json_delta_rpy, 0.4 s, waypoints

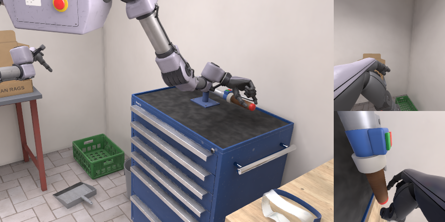R 418 -646 104, -50 -61 -62, 69 -71 14, 29, tips 14 16 124, 23 77 125, 5 43 73, -11 41 64, -27 39 58. L 361 318 196, 71 -20 -67, -55 -75 -36, 96, tips 15 12 123, 26 -105 124, 5 -106 125, -16 -106 122, -40 -102 103. Base. Camera -979 -575 638, 89 20 -40, 23 -97 5

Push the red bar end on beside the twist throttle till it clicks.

{"right": {"position": {"x": -21.5, "y": 39.2, "z": 61.7}, "rotation": {"roll": 0.0, "pitch": 0.1, "yaw": -0.1}, "thumb": {"thumb_x": 0.1, "thumb_y": 0.1, "thumb_z": 0.0}, "index": {"index_x": 0.0, "index_y": -0.2, "index_z": 0.0}, "middle": {"middle_x": 0.0, "middle_y": 0.2, "middle_z": 1.4}, "ring": {"ring_x": -0.1, "ring_y": -0.3, "ring_z": 1.3}, "little": {"little_x": -0.2, "little_y": -0.3, "little_z": 1.3}}, "left": {"position": {"x": 0.1, "y": 0.0, "z": 0.0}}}
